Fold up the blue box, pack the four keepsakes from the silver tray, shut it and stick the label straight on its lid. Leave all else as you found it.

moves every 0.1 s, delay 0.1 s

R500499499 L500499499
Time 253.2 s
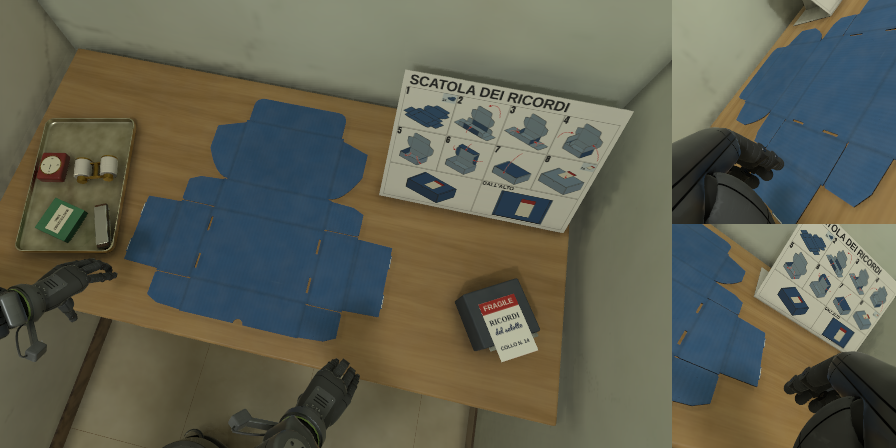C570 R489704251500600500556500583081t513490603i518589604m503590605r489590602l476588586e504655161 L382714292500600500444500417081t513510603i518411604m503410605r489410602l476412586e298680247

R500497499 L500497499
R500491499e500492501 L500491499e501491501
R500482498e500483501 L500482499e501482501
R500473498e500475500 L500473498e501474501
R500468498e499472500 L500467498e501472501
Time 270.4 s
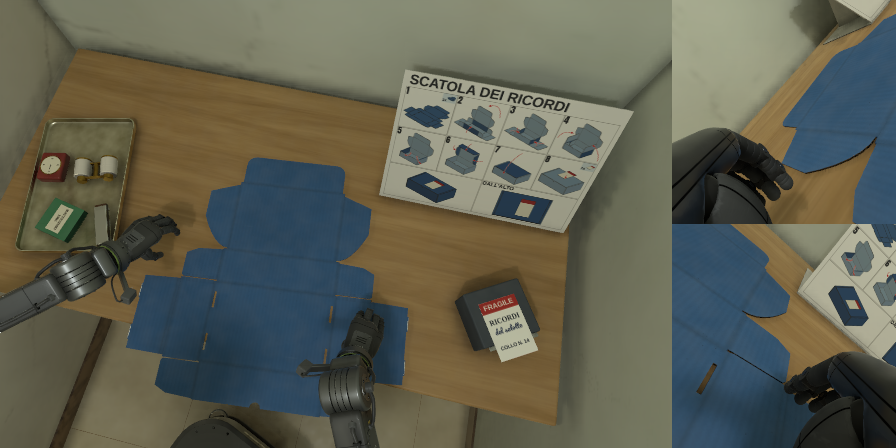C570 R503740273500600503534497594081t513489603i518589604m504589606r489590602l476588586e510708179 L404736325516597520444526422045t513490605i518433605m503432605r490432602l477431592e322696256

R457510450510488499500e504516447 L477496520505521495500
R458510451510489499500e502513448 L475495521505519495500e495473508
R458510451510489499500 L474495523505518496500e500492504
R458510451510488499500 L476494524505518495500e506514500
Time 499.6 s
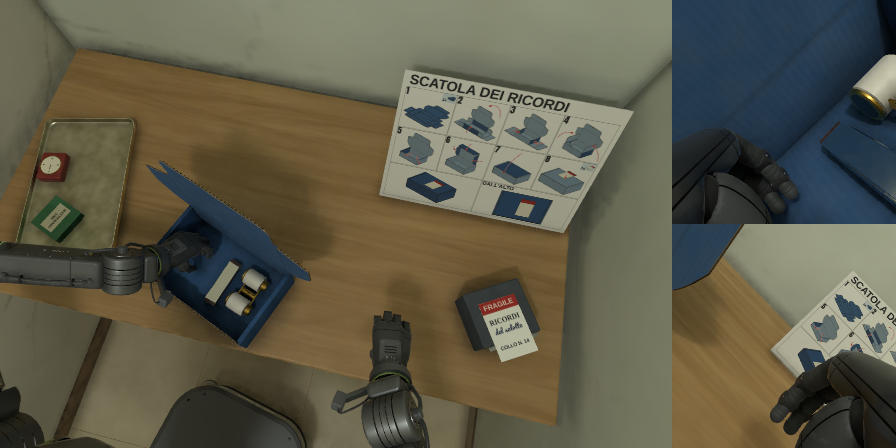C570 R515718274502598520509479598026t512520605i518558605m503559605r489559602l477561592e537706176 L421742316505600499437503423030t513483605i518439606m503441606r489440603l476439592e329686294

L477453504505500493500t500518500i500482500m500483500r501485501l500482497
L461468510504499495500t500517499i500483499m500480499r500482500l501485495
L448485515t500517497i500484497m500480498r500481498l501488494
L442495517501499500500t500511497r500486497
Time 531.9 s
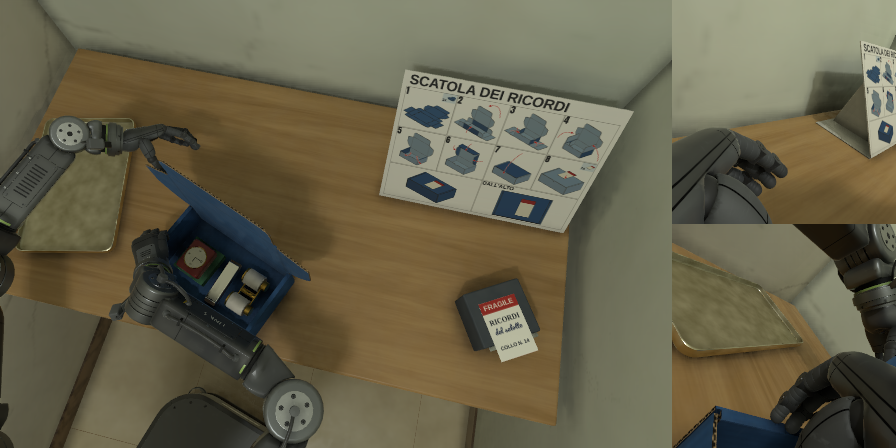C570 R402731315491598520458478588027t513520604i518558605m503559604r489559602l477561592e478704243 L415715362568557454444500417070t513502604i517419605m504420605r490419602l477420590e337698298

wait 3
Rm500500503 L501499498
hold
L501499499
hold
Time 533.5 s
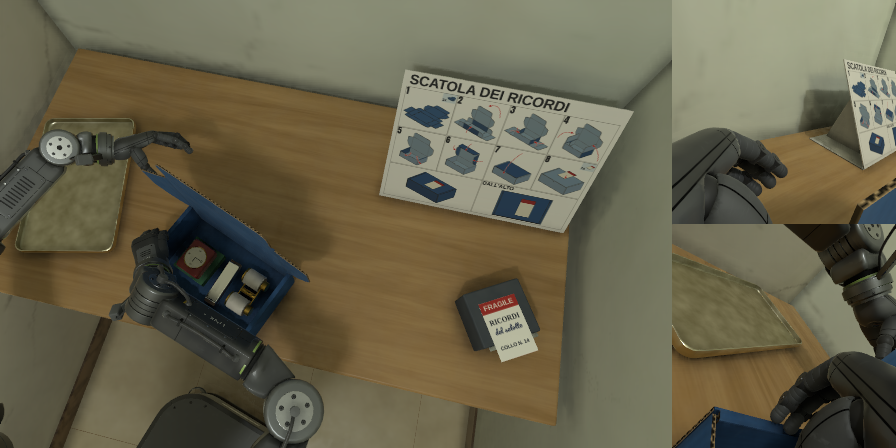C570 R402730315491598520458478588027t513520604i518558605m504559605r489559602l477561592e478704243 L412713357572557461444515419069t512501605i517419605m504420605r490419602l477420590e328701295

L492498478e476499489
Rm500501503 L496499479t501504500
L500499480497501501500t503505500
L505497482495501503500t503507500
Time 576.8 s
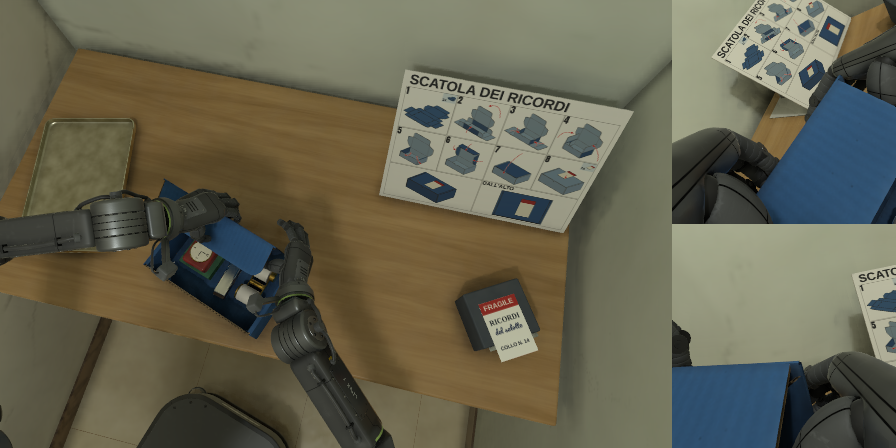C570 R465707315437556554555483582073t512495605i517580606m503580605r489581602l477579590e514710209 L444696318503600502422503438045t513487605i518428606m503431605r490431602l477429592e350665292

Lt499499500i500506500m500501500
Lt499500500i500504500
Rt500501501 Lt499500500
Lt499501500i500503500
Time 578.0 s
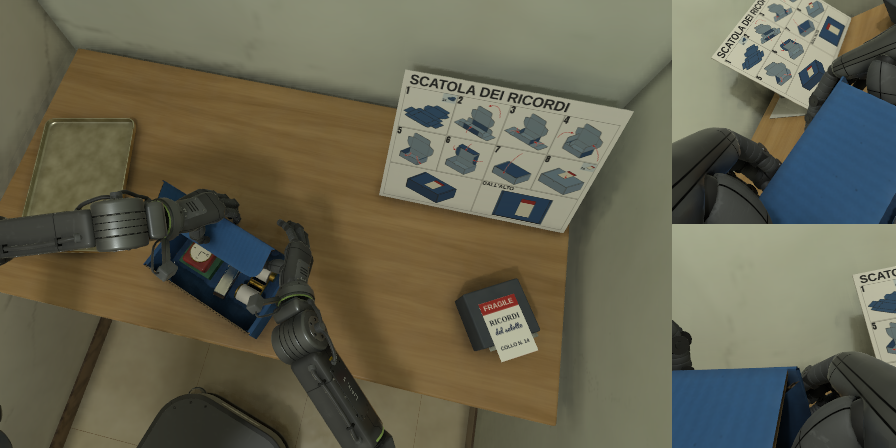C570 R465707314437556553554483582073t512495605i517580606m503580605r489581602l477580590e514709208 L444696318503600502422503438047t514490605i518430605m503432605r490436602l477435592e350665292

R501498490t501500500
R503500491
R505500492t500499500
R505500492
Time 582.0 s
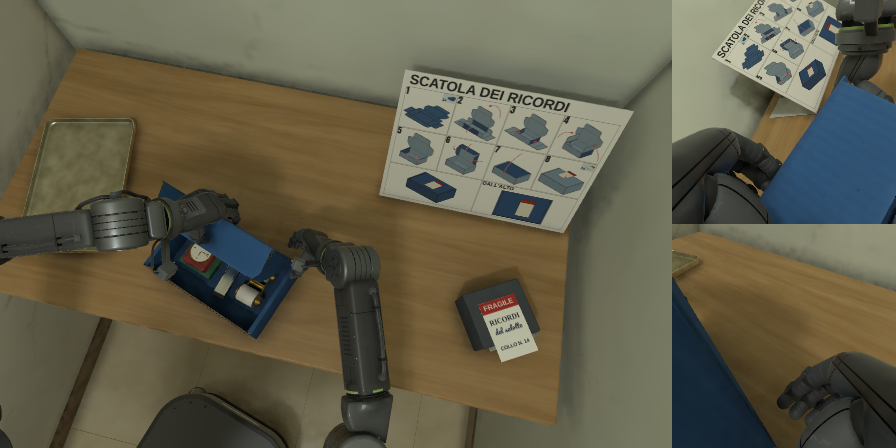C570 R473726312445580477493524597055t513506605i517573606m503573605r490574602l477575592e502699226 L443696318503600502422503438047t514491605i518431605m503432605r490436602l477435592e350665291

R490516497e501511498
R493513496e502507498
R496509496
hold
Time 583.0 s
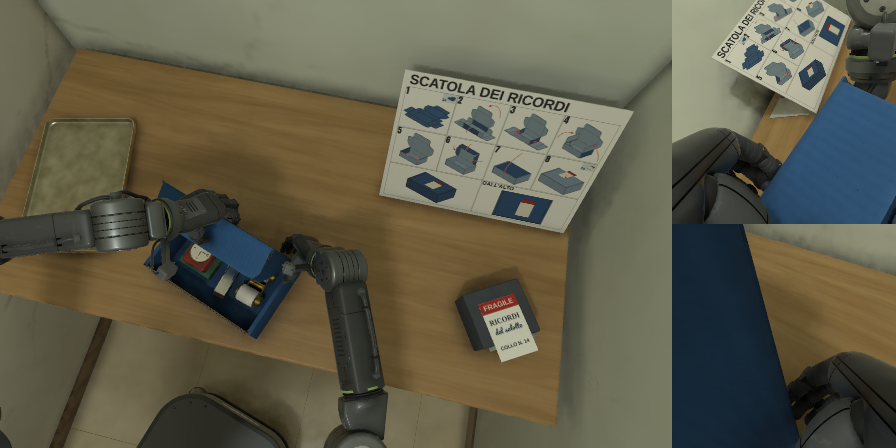C570 R469732312446580476492524597056t514504604i517573606m503573605r490574602l477575592e503702226 L444696318503600502422503438048t514491605i518431605m503432605r490436602l477435592e350665292

Rt496503500 L489516480
L492519477
L496521476
L499521476
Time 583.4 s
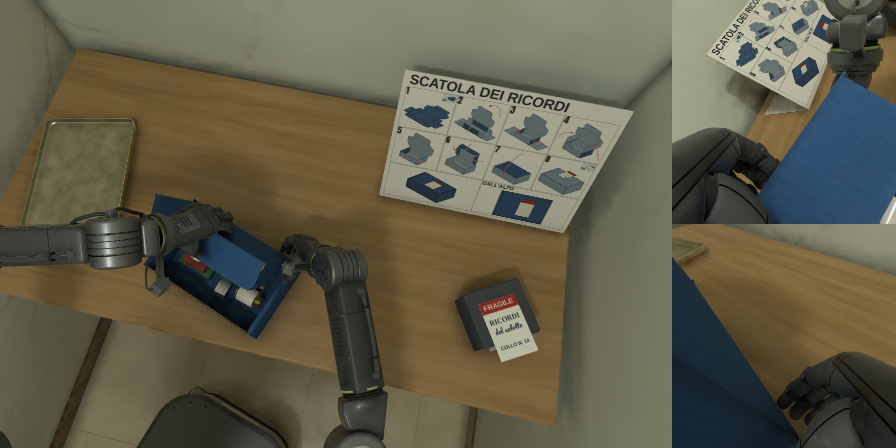C570 R469732312446580475492524597056t513504604i517573606m503573605r490574602l477575592e503702226 L441700312503600503422504438049t513492604i517430605m503432605r490436602l477435592e346666292

Rt496504501 L501515483
hold
L501503496
Rt496504500
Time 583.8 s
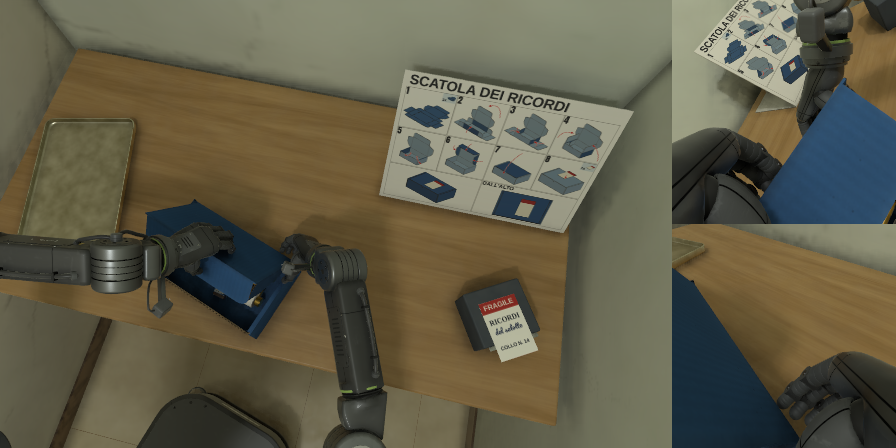C570 R469732312446580475492524597056t513504605i517573606m503573605r490574602l477575592e502702226 L440705306503600503422504438052t512495604i517429605m503432605r490436602l477435592e345666292

Rt496505500
L501502497
L502508491501501498500
L503515483503501496500
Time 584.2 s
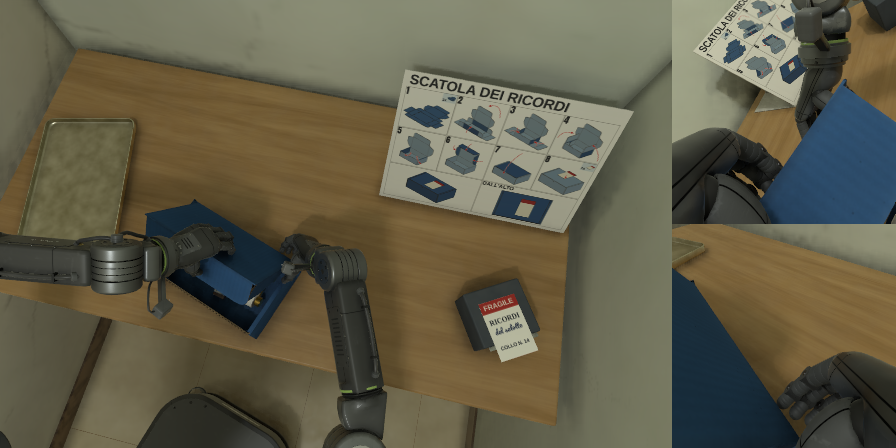C570 R469732312446580475492525597056t513505605i517573606m503573605r490574602l477575592e502702226 L440705306503600503422504438052t512495604i517429605m503432605r490436602l477435592e345667292

L502521479505500493500
Rt496505499 L501524478507500491500
L499524481507500490500
Rt496505499 L498523485507501491500e492511503
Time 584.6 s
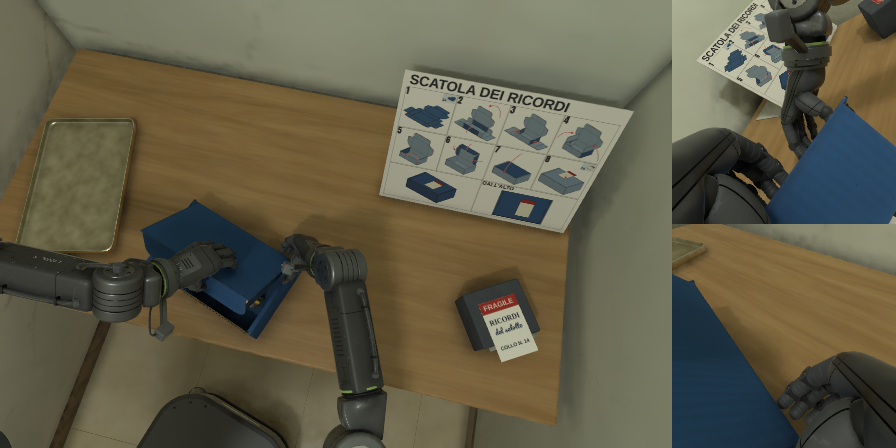C570 R469732311446580475492525597056t513505604i517573606m503573605r490574602l477575592e502702226 L441712300511599509423515438053t512496604i517429605m503431605r490437602l477435592e343668293

L498516490505501494500
Rt496506500
hold
hold
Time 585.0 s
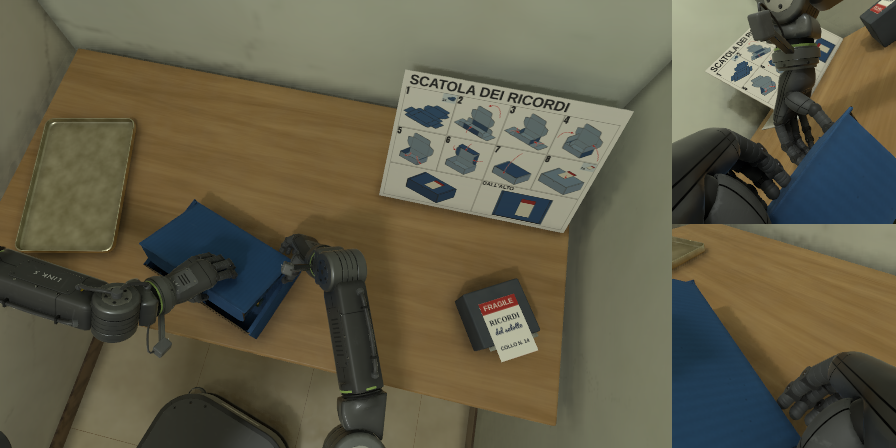C570 R469732311446580475493525597056t513505604i517573606m503573605r490574602l477575592e502702226 L440717297518597515424524440054t512497604i517429605m503431605r490437602l477435592e340671293

hold
L500505497501501498500
Rt496507501 L499510495502501496500
L498513494503501495500
L498514495503500495500
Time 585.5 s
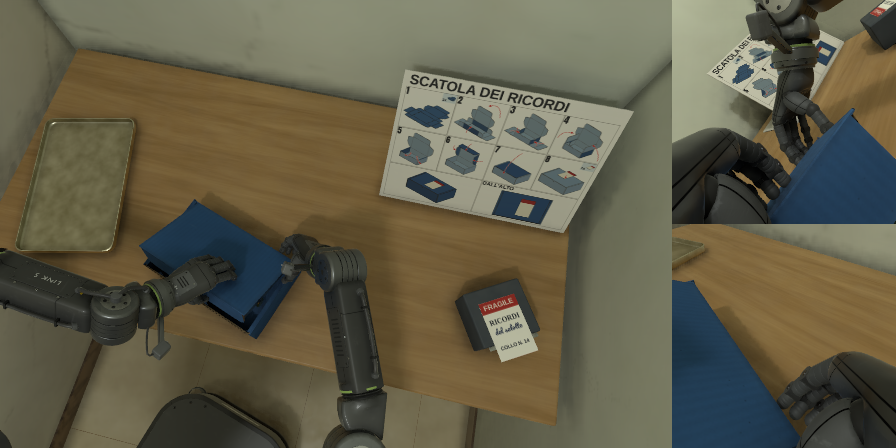C570 R469732311446580475493525597056t513505604i517573606m503573605r490574602l477575592e502702226 L440718297521596516424527440054t513497604i517430605m503431605r490437602l477435592e340672293

Rt496507500 L499513496503500496500
L499512496
L500508497501501499500
hold
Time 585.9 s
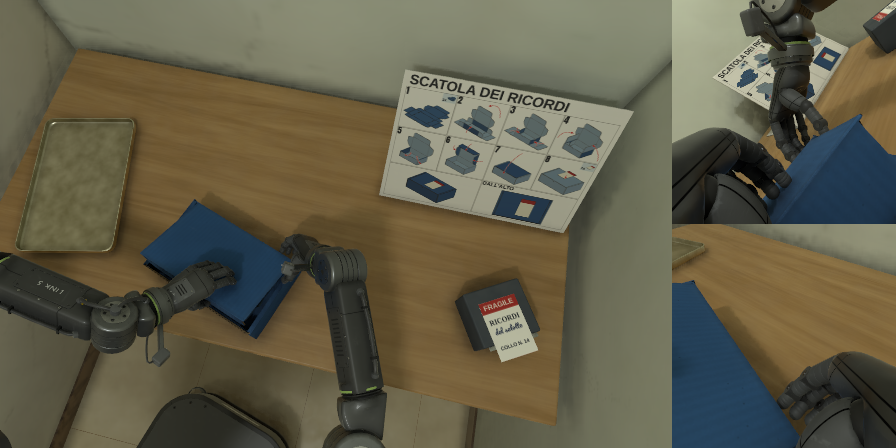C570 R469732311446580475493525597055t513505605i517573606m503573605r490574602l477575592e502702226 L439722295526595520426533441054t513497604i517430605m503431605r490437602l477435592e338676295

hold
hold
L497503497t500495500i500501500
Rt496507499 L493504494t500498500m500501500
L490507490498500503500t500501500i500499500m500500499r500499500l500499500
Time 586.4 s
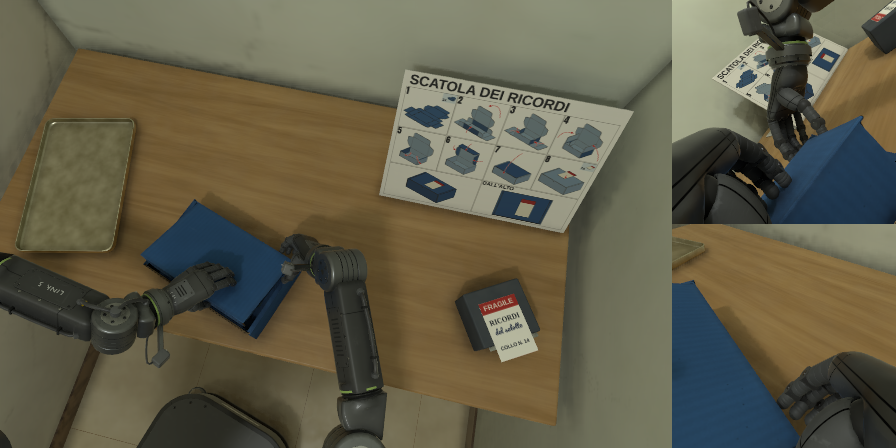C570 R469732311446580475492525597055t513505605i517573606m503573605r490574602l477575592e502702226 L439723295526594520426533442055t514497604i517430605m503430605r490436602l477435592e338677295

L490508487496500505500t499502500m500500499r500499500l500498500
L491509487495500507500t500504500i500499500m500499500r500497500l500497500e502494499
L493510488495500507500t500504500i500498500m500498500r500497500l500497500e504494499
Rt495508500 Li500498500m500498500r500497500l500497500
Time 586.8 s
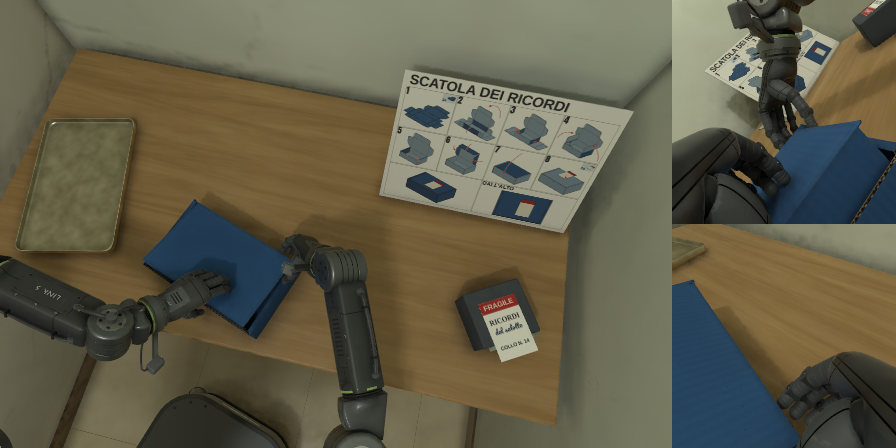C570 R469732311446580475493525597056t513505604i517573606m503573605r490574602l477575592e503702226 L436725291522596517424528441058t514498604i517427605m503428605r489435602l477434592e337677294

L498504496t500501500i500498500m500499500
Lt500499500
hold
hold
L499504498498500503500m501502501
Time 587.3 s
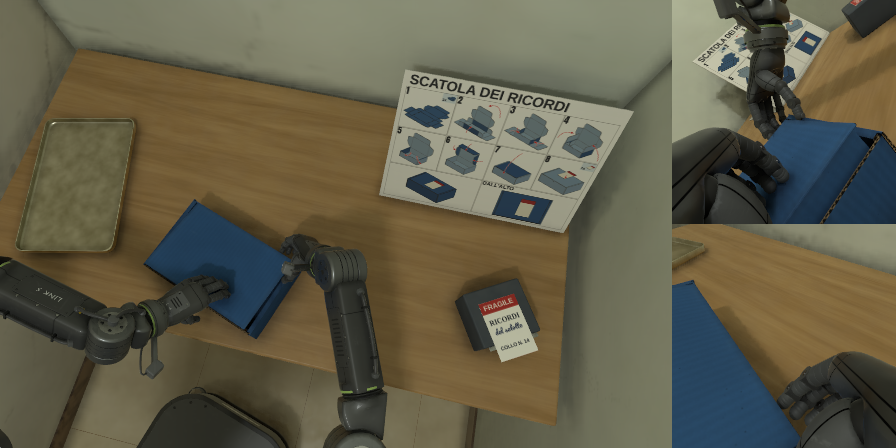C570 R469732311446580475493525597056t513505604i517573606m503573605r490574602l477575592e503702226 L434727289518597514424523440063t514500604i517424605m503424605r489432602l477431592e338676294

L499507497496500505500i500501500
Rt495509500 L499509498495500506500
L499508498496500505500m500503500
L499507499m500504500
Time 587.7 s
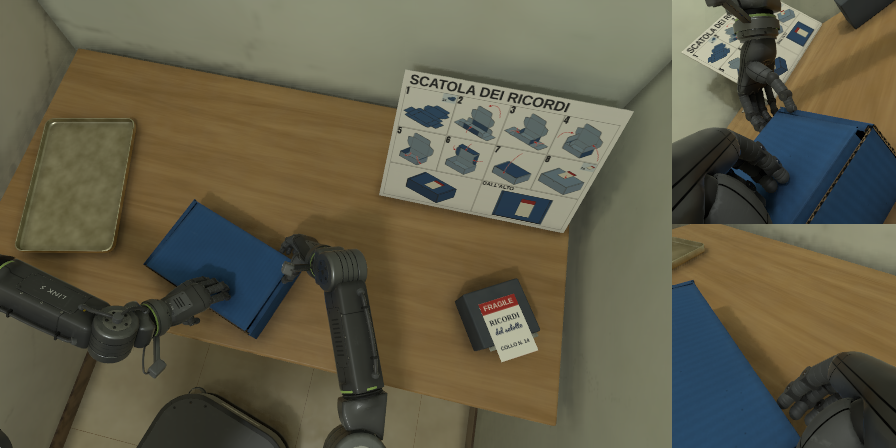C570 R469732311446580475493525597055t513505604i517573606m503573605r490574602l477575592e503702226 L434729289513599510423517439063t514500604i517425605m503424606r489432602l477431592e339676294

L499506499499500502500
L500504500
Rt494509500 Lm500503499
hold
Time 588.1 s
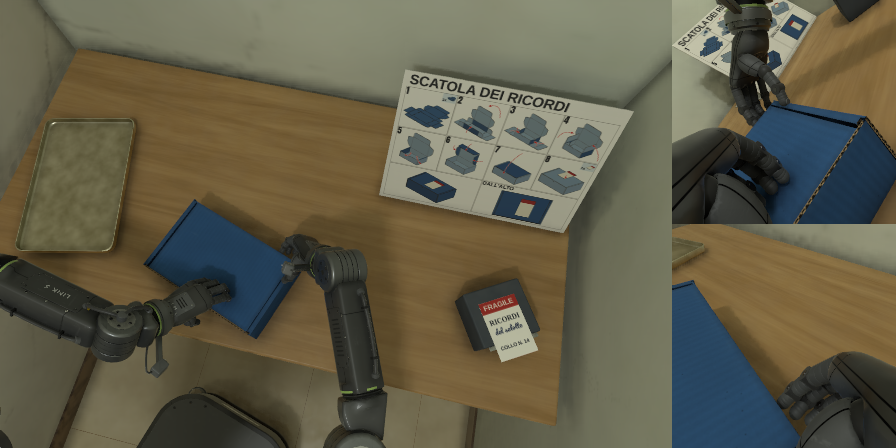C570 R469732311446580475493525597055t513505604i517573606m503573605r490574602l477575592e503702226 L434731288511599509422514439062t514500604i517425605m503426605r489432602l477431592e340676295

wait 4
L500501500
L500501501m500501501
Lm500500501
hold
hold
R503495499 L499487499t499493500i501506500m500506500r500505500l500504500
R508485497501501499500 L497474499t499488500i501511500m500511500
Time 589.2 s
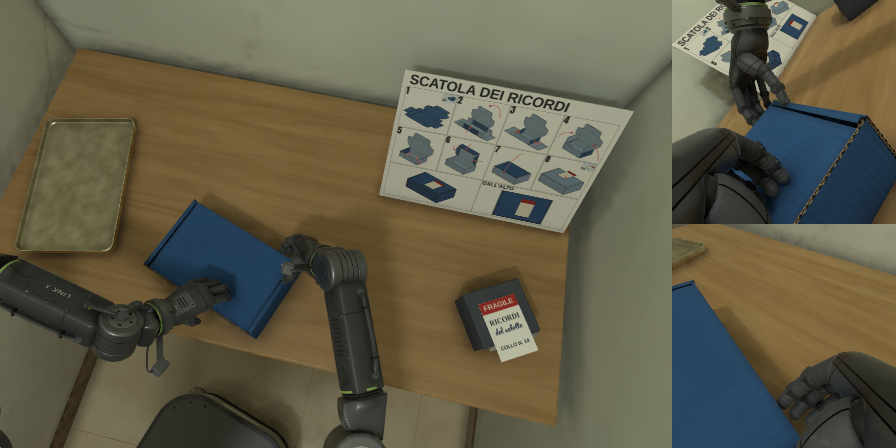C570 R469732311446580475493525597055t513506605i517573606m503573605r490574602l477575592e502702226 L434731289511599509422514439061t514500604i517425605m504428605r489432602l477431592e340676295

R515475491504503497500t495508499 L492465502500501499500t499487500i501512500m500512500r500505500l500504500e484484491
R521470484506504494500t500500499 L485466506t500488500i500511500m500505500r500505500l500504500
R525476476510507491500t504494500 L477474513501502498500t500490500i500505500m500504500l500505500
R527485472512509488500t505493501 L470482520502503498500t500496500i500503500
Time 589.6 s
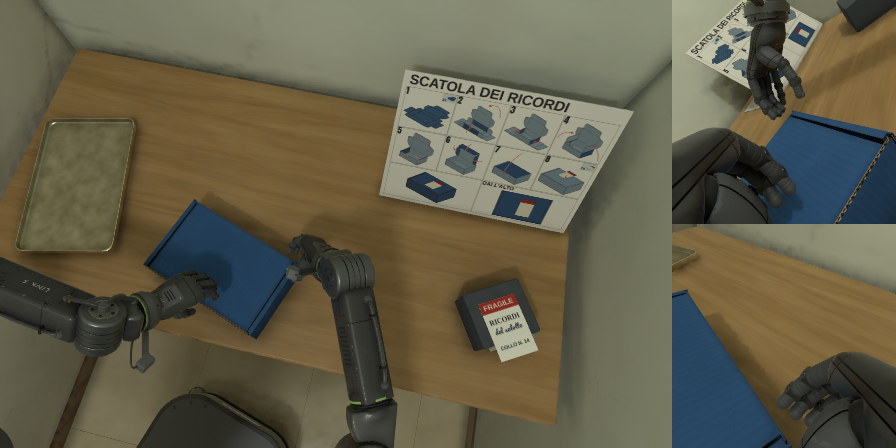C570 R475725308449584481497521598048t508513604i517573606m503573605r490574602l477575592e506699222 L431721290512599509422515439033t513485605i518439605m504439605r489439602l477437592e335672292

R528493469513510487500t504494501 L467489525502503497500t500496500
R528495468513510486500t502497500e526496449 L465493527503503497500t500493498i500505499m500502499
R528496467514510486500e522494449 L465494527502503497500t500499500i500501500m500501500
R528495468514510486500e518497451 L465494527502503497500t500494499i500503500m500502500
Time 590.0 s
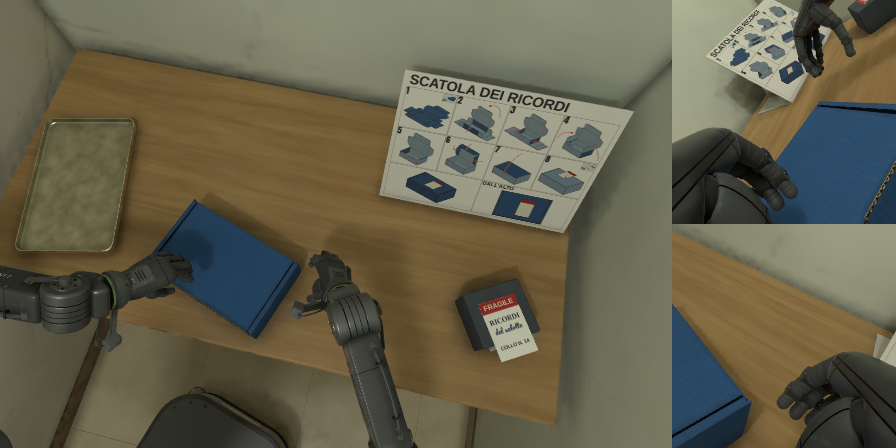C570 R485722299462592501511504599055t513506605i517573606m503573605r490574602l477575592e516697206 L420716299516598511420519443023t513478604i518443605m504442605r489441602l477439592e320676288

R527496468514510486500e514499453 L465494527502503497500t500502501i500498501m500500501
R527496468513510486500 L465494527503503497500
R527497468513510486500 L465495527503503497500i500498500m500499500
R528497468513510486500 L467495525502503498500
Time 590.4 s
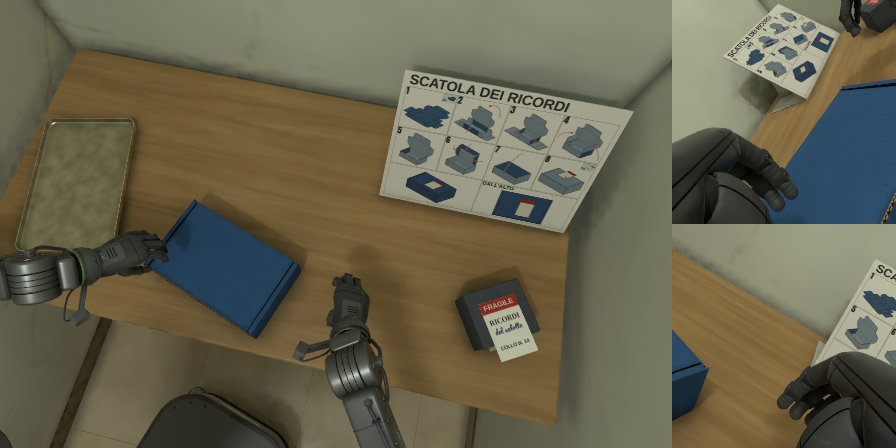C570 R495721289479596521522484596055t513506604i517573606m503573605r490574602l477575592e522696188 L408715308520597512419524447024t513479604i518442606m504442606r489441602l477439592e306683281

R528497469513510486500 L477496517
R528497469513511485500 L488498509501501499500
R528497469514511485500
R527498469514510485500
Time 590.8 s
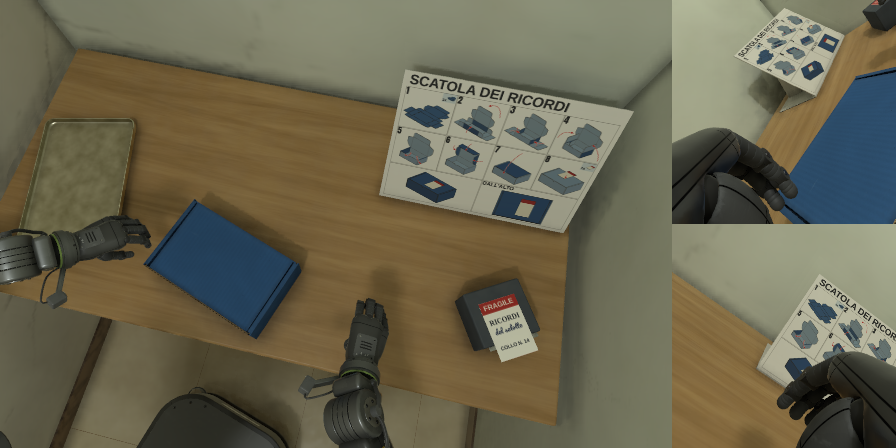C570 R506720279500593538530464588055t513506604i517573606m503573605r490574602l477575592e524698172 L400713314523597513418526449025t513479605i518441605m504442605r489441602l477439592e300688276

R527497469514510486500
R525498471513510487500
R518498479509507491500 L499499499
hold
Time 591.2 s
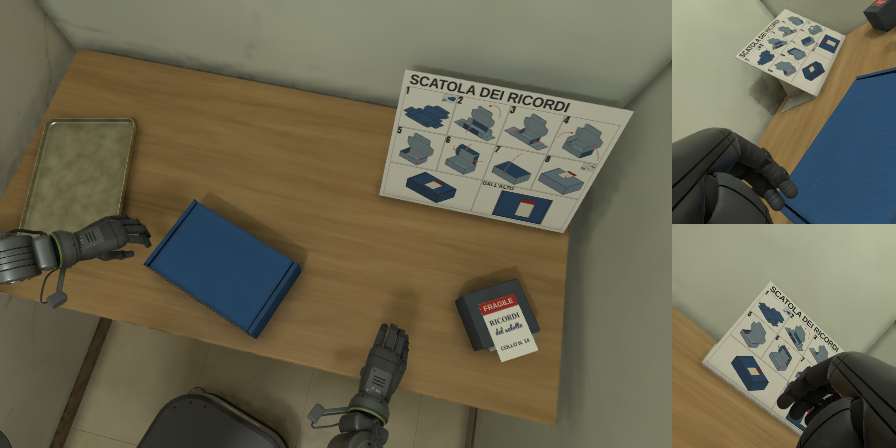C570 R516719269520584551533445577055t513506604i517573606m503573605r490574602l477575592e522700157 L400713314523596514418527449025t513479605i518441605m504442605r489441602l477439592e300689276

R502500497501501498500
hold
hold
hold
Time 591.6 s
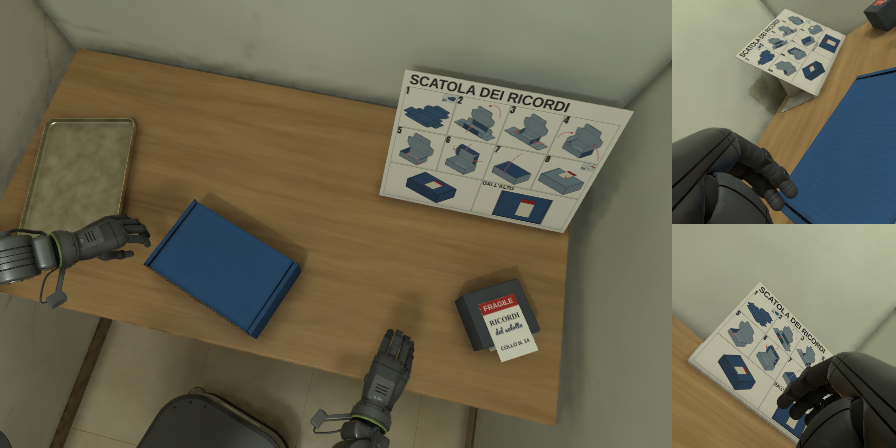C570 R517719268523582553532442575055t513506604i517573606m503573605r490574602l477575592e521700154 L400713314523596514418526449025t513479605i518441605m504442605r489441602l477439592e300689276

R500499499
hold
hold
L500499499
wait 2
Ri500501500
Rt500496500i501505500m500503500r500494500l500499500
Rt500490500i502511500m501508500r500475491l502484501
Rt500486499i502511499m501513500r502461471l505463490
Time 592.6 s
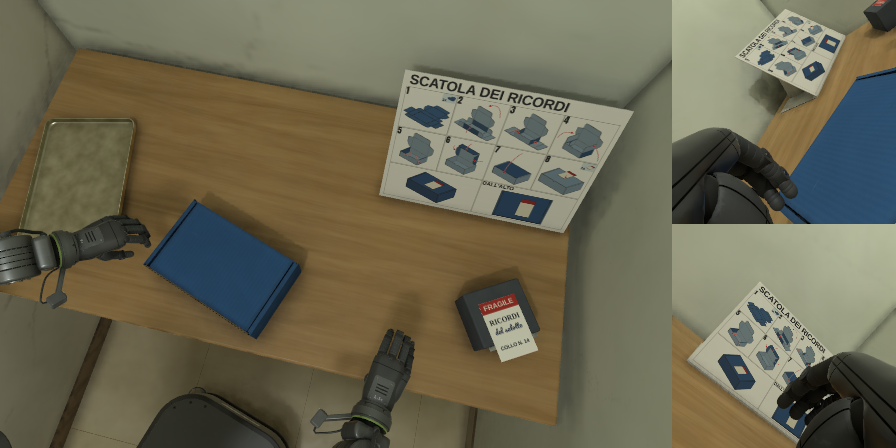C570 R518718268523582553532442575057t513505604i518574606m503573605r490573602l477575592e521700154 L400713314523596514418526449025t513479605i518441605m504442605r489441602l477439592e300688276

Rt500488499i502510499m502513500r502468458l505460470
Ri501506499m501509500r502485464l502476461
Rl501494470
Ri500501500l500500488
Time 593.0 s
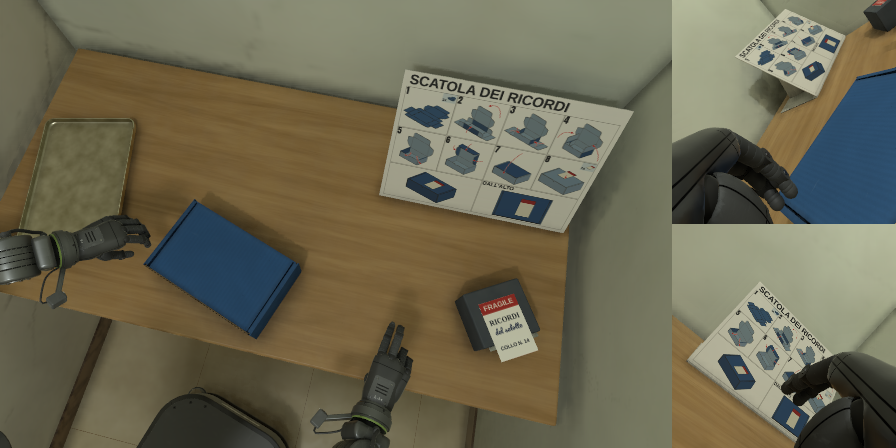C570 R518718268523582553532442575081t512490603i520588605m505588605r491533562l482531565e521700154 L400713314523596514418526449025t513479605i518441605m504442605r489441602l477439592e300688276

Rl500501495
hold
Rl500501498e500506501 Le499500500
Re500511502 Le499500500
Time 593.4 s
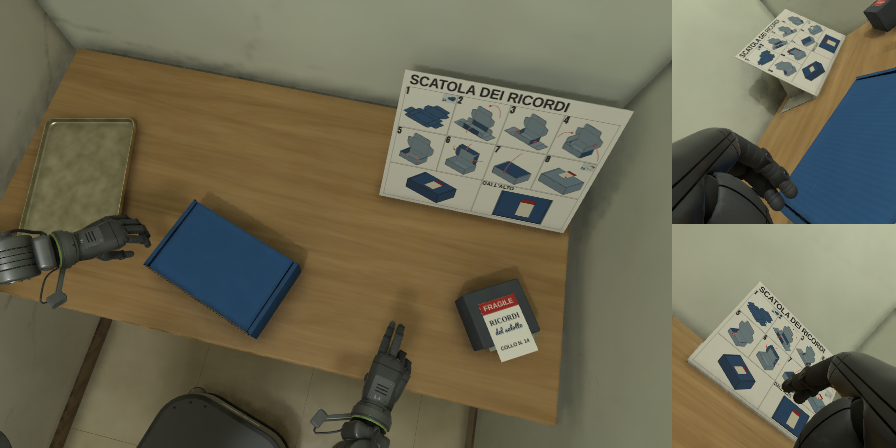C570 R518718268523582553532442575081t513490603i520589604m505589606r492533556l482533551e521700154 L400713314523596514418526449025t513479605i518441605m504442605r489441602l477439592e300688276

Re499515503
Re499516503
Re499518503
Re499520502
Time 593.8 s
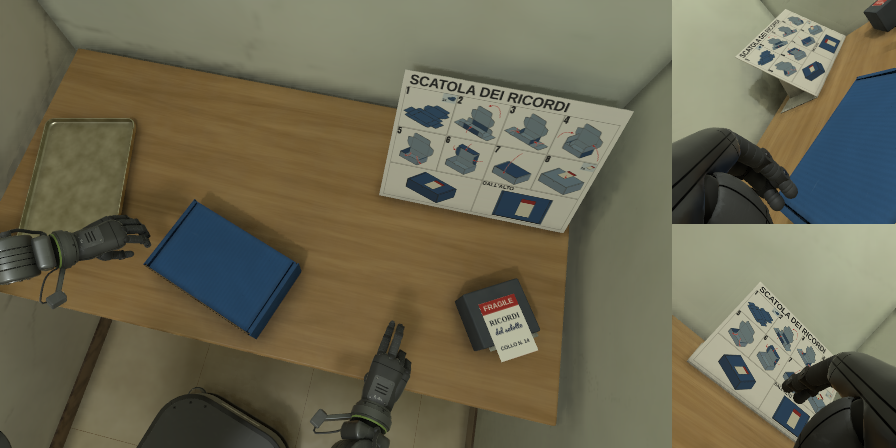C570 R517718268523582553532443575081t513490603i520589604m505589606r492533556l482533550e521704155 L400713314523596514418527449025t513479605i518441605m504442605r489441602l477439592e300688276

Re498525504
R499499499e496530508
Re494537510
Re492543512
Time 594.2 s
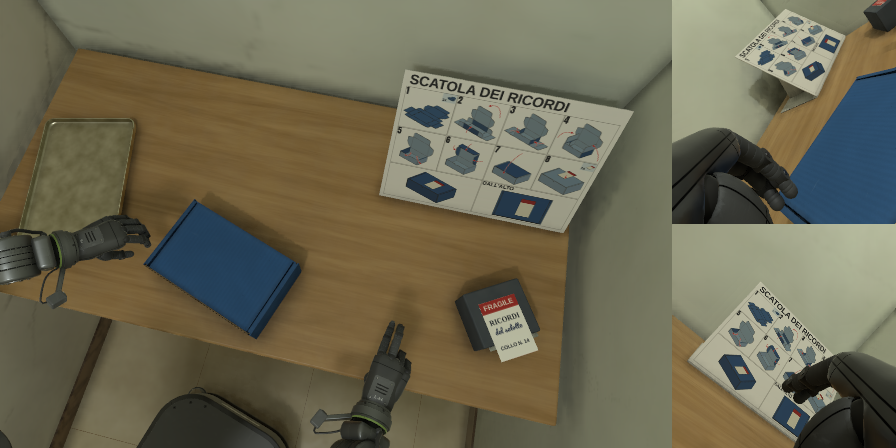C570 R517718268523582553532443575081t513490603i520589604m505589605r492533556l482533550e521712156 L400713314523596514418526449025t513479605i518441605m504442605r489441602l477439592e300688276

Re488550517
Re483556522
Re477559528
Re479548526
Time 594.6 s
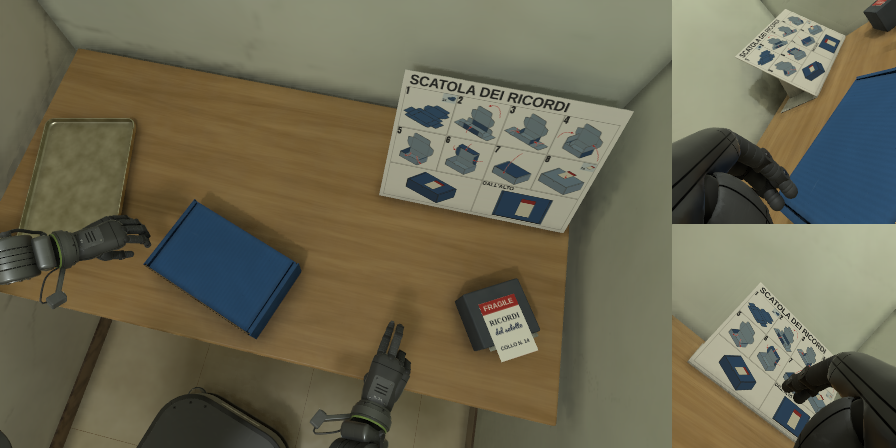C570 R517718268522582553532443575081t513490603i520589604m505589605r492533556l482533550e517728161 L400713314523596514418526449025t513479605i518441605m504442605r489441602l477439592e300689276

hold
hold
hold
hold
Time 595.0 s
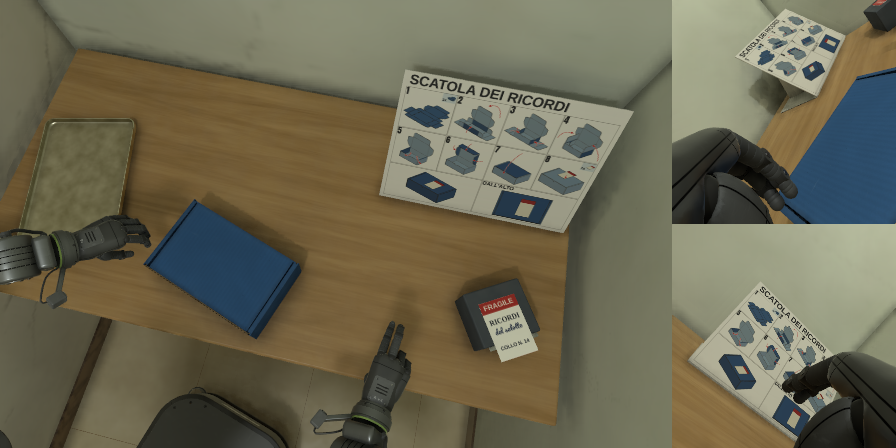C570 R517718268523582553532443575081t513490603i520589604m505589605r492533556l482533550e512740167 L400713314523596514418526449025t513479605i518441605m504442605r489441602l477439592e300689276

hold
B500496498
B498485492
L501499498500500501500 B496470483
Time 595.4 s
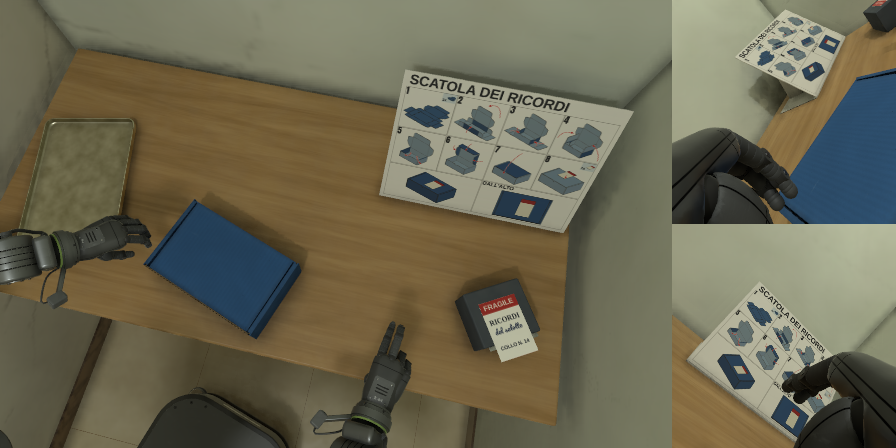C570 R518718267523582553532443575081t513490603i520589604m505589605r492533556l482533550e512740167 L401713314523596513418527449025t513479605i518441605m504442605r489441602l477439592e300689276

R504501496 B494456475
B492447470
B491443468
B492444468
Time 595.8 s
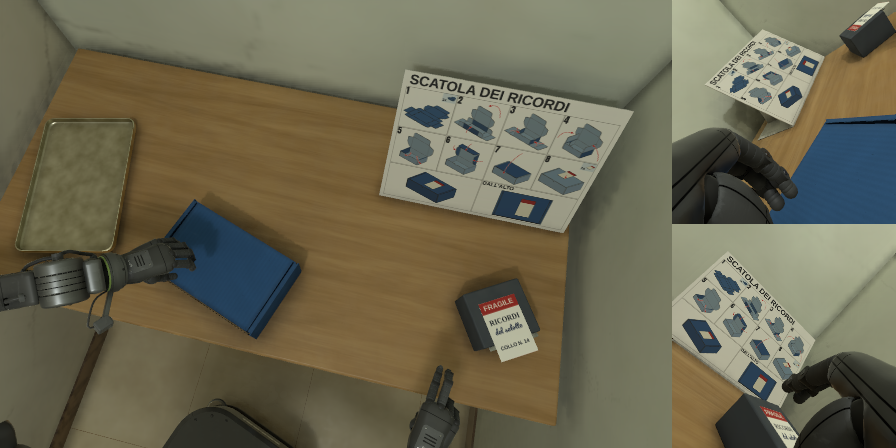C570 R540719246527582551538443572081t513490603i520589604m505589605r492533556l482533550e524740148 L427713301523597512414526456026t513479605i518441605m504442605r489441602l477439592e320688272

B493451472
B495463479
B497478488
hold
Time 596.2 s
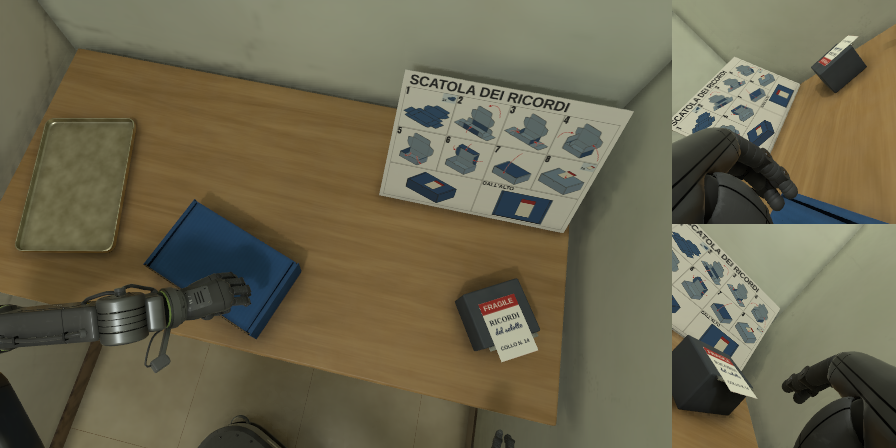C570 R560719223530582549543442569081t513490603i520589604m505589605r492533556l482533550e537740126 L451713286523597510411526462026t513479605i518441605m504441605r489441602l477439592e343688265

hold
hold
hold
hold
